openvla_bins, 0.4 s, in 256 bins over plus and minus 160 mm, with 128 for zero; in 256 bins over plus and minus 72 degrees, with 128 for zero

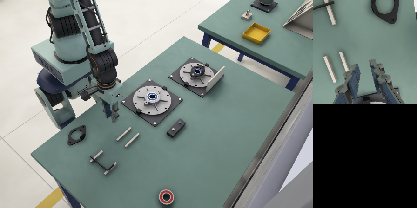R -173 44 1023, -5 63 77, -77 -51 38, 24. Camera 1769, 5 -64 -77

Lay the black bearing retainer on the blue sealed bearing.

65 149 110 129 119 117 44
